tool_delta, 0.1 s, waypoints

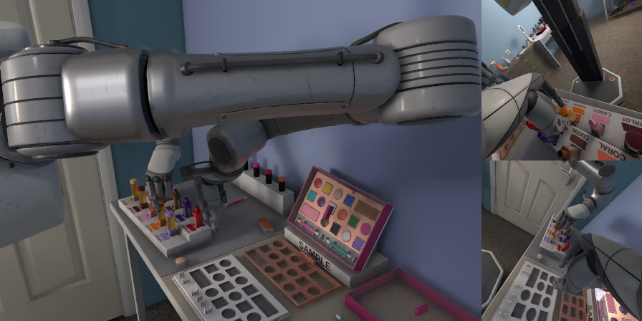R -74 452 757, 0 100 0, -40 0 92, 14, tips 15 30 134, 16 72 136, 7 47 80, -11 43 71. L -220 526 970, -1 100 0, 11 0 99, 16, tips 15 -28 134, 16 -72 135, 7 -48 71, -11 -45 64. Camera 614, -1 39 92, 100 3 0

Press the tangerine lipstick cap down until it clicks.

R499500501500500500501t500500500i499498500m500500500r500500500 L500500490500499501498t500500500i500500500m500503505r500501506
